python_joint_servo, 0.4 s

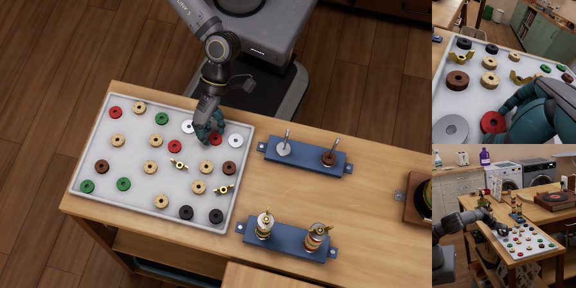R joints 55 59 90 126 -108 58 114, 488 141 18, 13 34 -93, 94 -35 0, 17, tips 13 18 104, 13 60 105, 5 37 62. Torso joints 472. Base. Camera 920 394 1107, -35 -20 -92, -45 89 -2
arm.servo_j([0.957, 1.033, 1.575, 2.201, -1.882, 1.020, 1.988])
arm.gripper.move(0.017)
arm.move_thumb(0.013, 0.018, 0.104)
arm.move_index(0.013, 0.060, 0.105)
arm.move_middle(0.005, 0.037, 0.062)
torso.move(0.472)
base.move(0.000, 0.000, 0.000)

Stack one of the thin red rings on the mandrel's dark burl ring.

arm.servo_j([0.957, 1.032, 1.575, 2.201, -1.881, 1.021, 1.988])
arm.gripper.move(0.001)
arm.move_thumb(0.013, 0.022, 0.104)
arm.move_index(0.013, 0.055, 0.104)
arm.move_middle(0.005, 0.037, 0.058)
